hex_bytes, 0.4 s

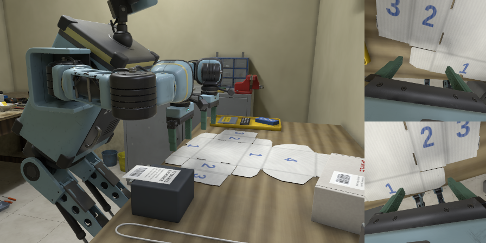R -4 292 921, 2 100 3, -41 4 -91, 110. L 108 297 1173, -2 100 -3, -40 -3 -91, 110. Base. Camera 353, 0 24 97, 100 0 0

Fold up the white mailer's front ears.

7CF8959DF7E680A7E30007EB81C9A3800800800001800800800
